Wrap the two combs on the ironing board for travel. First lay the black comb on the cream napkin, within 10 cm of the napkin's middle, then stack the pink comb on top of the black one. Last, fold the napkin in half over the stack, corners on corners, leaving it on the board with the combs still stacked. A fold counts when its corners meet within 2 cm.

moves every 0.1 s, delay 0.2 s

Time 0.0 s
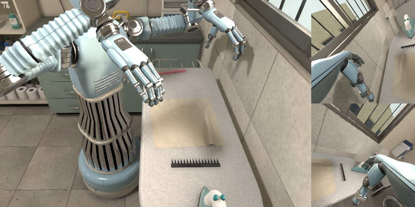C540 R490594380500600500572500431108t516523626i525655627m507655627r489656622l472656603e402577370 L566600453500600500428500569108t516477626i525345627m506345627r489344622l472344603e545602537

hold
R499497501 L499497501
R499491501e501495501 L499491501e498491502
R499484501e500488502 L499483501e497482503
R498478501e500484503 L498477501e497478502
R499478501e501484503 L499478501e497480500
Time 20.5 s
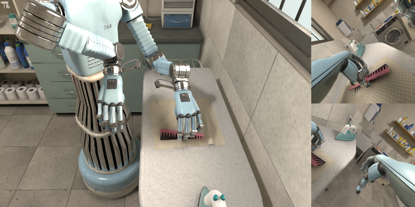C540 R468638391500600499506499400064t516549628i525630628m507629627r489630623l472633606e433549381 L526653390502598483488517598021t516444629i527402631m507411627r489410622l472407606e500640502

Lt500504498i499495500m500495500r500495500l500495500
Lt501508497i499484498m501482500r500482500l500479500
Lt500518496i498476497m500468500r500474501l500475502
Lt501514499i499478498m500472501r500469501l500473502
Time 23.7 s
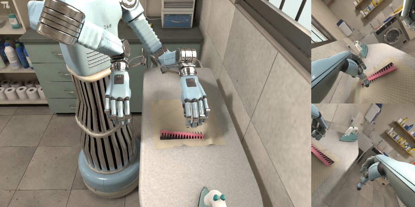C540 R476639403501600499506499400039t516562627i524618628m507617627r489618623l472620606e448548391 L534642404502599486490514598040t516439627i525383627m507383627r489382622l472379606e509636509

R528503543500499500500t500501500i500499500l500498500e538498545 L529498546505502500500t500499500i500501500
R528505543t500505500i500496500m500497500e532506541 L529501546505503501500t500495500i500504500m500503500
R528506543500499500500t500506499i500496499m500497500 L530503546504503501500t501493499i500505499m500503499
R526510542500499500500t500500499i500499500m500499500 L529506545504502500500t501500500i500501500m500501500e507492527
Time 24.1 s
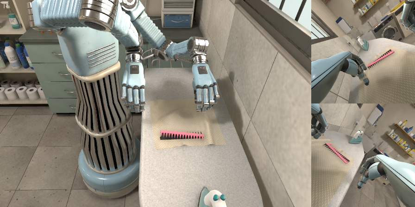C540 R488640422500600498507498400035t516564627i525615628m507615627r489613623l472616606e465548410 L547642424501600492493508599035t516436627i525385627m507384627r489386622l472384606e515632523

R522515535t500499499i500498500m500498500 L525510541504501500500t500500499i500501500m500502500e503494522
R517519527500499499500t500498500 L521515533504501501500
R510519516 L513519520503501500500
R504518506 L505519508
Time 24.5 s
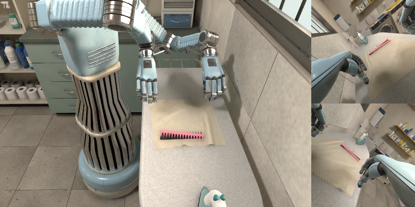C540 R498647438500600497507497400030t516567626i524612627m507613627r489613623l472616606e474557424 L558646442500600497496503600030t516434626i525388627m507387627r489386622l472384606e516629534

R501511500 L500512501t500501500
hold
L500500500
hold
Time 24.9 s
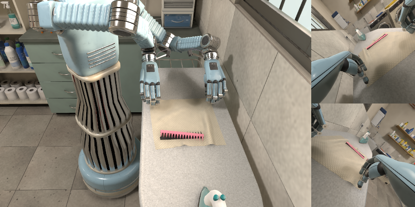C540 R500652439501600498508498400030t516566626i524612627m507613627r489613623l472616606e475561427 L559652444500600498496502600029t516433626i525388627m507387627r489387622l472384606e515630535

R499500500 L499500500
R498504499500499500500 L498504499500499500500
R498509498500498500500 L498509499
R499510498 L498510499500499500500
R499508499 L499508500
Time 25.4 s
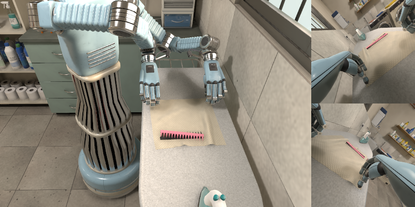C540 R499654439501600498509498400030t516566626i524612627m507613627r489613623l472616606e475562426 L559654444500600498495502600029t516433626i525388627m507387627r489387622l472384606e514631535

R499506500 L499506500
R500504500 L499504500
R500503500
L500503500
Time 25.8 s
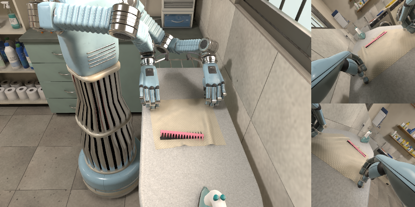C540 R499656439501600498509497400030t516566626i524612627m507613627r489613623l472616606e475564427 L559656444500600498495502600029t516433626i525388627m507387627r489387622l472384606e513632535

Lt500501500i500499501
hold
Ri501501501
hold
Rt500503501i500496500m500495500r500495500l500495500 Lt500498502i500505501m500505501r500505500l500505500
R500502499t500505500i500495500 L500504499t500495500i500505500m500505500
R500502497t500505501m500495500r500495500l500495500 L500504498t500496500m500505500r500505500l500505500
R501502495t500502500i500495500m500495500r500495500l500495500 L500505497t500493499i500505500m500505500r500505500l500505500
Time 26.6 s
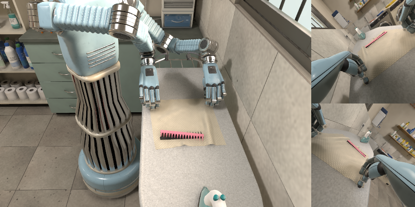C540 R499656439501600498509498400026t516567627i525609627m507609627r489609623l472612606e475564427 L559656444500600498495502600026t516433628i525391628m507391628r489390622l472388606e513632535

R501502495i500495500m500495500r500495500l500495500 L500504496i500505500m500505500r500505500l500505500
R500503495t500501500i500495500m500495500r500495500l500495500 L500504496i500505500m500505500r500505500l500505500
R500503495i500495500m500495500r500495500l500495500 L500504497i500505500m500505500r500505500l500505500
R500502495i500495500m500495500r500495500l500495500 L500504497i500505500m500505500r500505500l500505500
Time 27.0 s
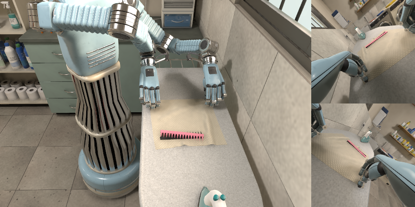C540 R499656438501600498509498400020t516567627i525604627m507603627r489604623l472607606e475563425 L559656442500600498495502600014t516426627i525396627m507397627r489396622l472394606e514632534

R500503494i500495500m500495500r500495500l501494500 L500505495t500492498i500505500m500505500r500505500l501505500
R501504493i500495500m500495500r500495500l501494500 L500505494t500492499i500505501m500505500r500505500l501506500
R500504493i500495500m500495500r500495500l500495500 L500505494i500505500m500505500r500505500l500505500
R500504494i500495500m500495500r500495500l500495500 L500505495t501500500i500505500m500505500r500505500l500505500
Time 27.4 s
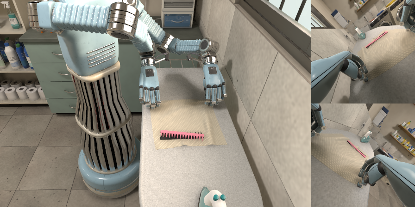C540 R499655436501600499510499400014t516567628i525597627m507597627r489598623l473600606e475563424 L559656441500600499495501600004t516423627i525402627m507403627r489402622l473400606e514632533

R500504495i500495500m500495500r500495500l500495500 L500505496t501495498i500505500m500505500r500505500l500505500
Rt500504499m500499500r500496500 Lt501494498i500505500m500505500r500505500
Rt501513497i499499500 Lt500494499i500504500
R500502498t501516496i499498499m500499499 L500501500t500506502i499501500m499502500
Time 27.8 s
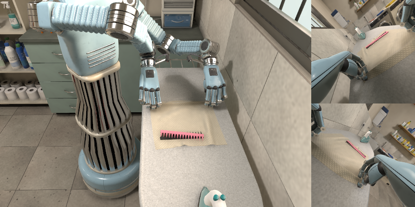C540 R499655435501600499509499400008t516567628i525591627m507591627r489591623l472594606e474562423 L559656439500600498495502600000t516422626i525408627m507408627r489408622l473407606e514632532

R500499498t501516496i499497499 L499497500t500498498i498506499m499504499
R500493499 L500493499t501493497i498507498m499505498
R499488498 L500488499
R500484497 L500484497m500503499
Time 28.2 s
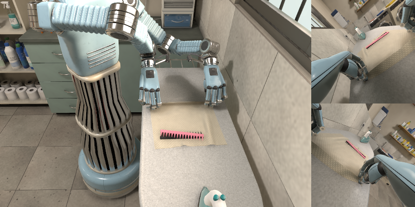C540 R499655434501600498509498400000t516578626i525592627m507593627r489590623l472593606e474562423 L559655439500600499495501600000t516424627i524411627m506410627r489410622l473407606e515631532

R501484496 L500484496
R500490497t501508497i499494498m499495499 L500490497
Rt501509497 L500496499
hold
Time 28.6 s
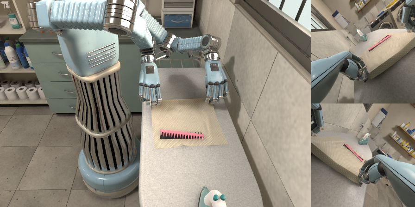C540 R500649433501600498509498400000t516579626i525592627m507593627r489590623l472593606e473557421 L559649438500600498495502600000t516423627i525411627m506410627r489410622l473407606e517629531

R499500499 L499500499
L499500499
hold
R500500501
